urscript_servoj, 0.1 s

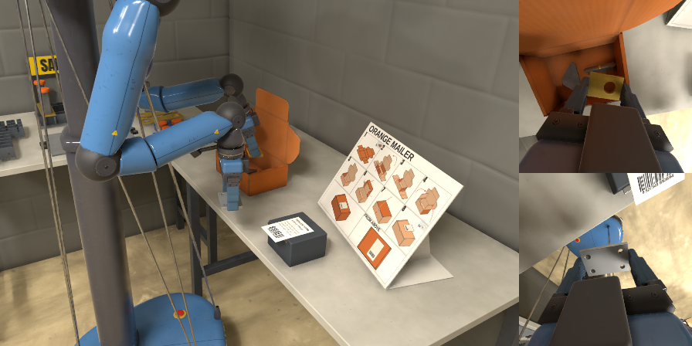R joints -22 -29 133 0 -104 22, 240 -149 132, 0 0 -100, 0 -100 0, 80. L joints -18 -22 127 -6 -87 18, 356 151 137, 33 0 -95, 1 -100 0, 59. Torso joints 786. Base. Camera 106 -1190 725, 18 88 -44, 98 -19 3
servoj([-0.3810, -0.5074, 2.3183, 0.0071, -1.8131, 0.3800]) # right
rq_move(39) # right
servoj([-0.3156, -0.3881, 2.2236, -0.1033, -1.5197, 0.3109]) # left
rq_move(94) # left
set_torso([0.786])
set_base([0.000, 0.000, 0.0000])

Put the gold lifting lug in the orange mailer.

servoj([-0.3772, -0.5102, 2.3218, 0.0080, -1.8125, 0.3765]) # right
rq_move(66) # right
servoj([-0.3212, -0.3888, 2.2260, -0.1067, -1.5212, 0.3159]) # left
rq_move(121) # left
set_base([-0.024, 0.012, 0.1151])
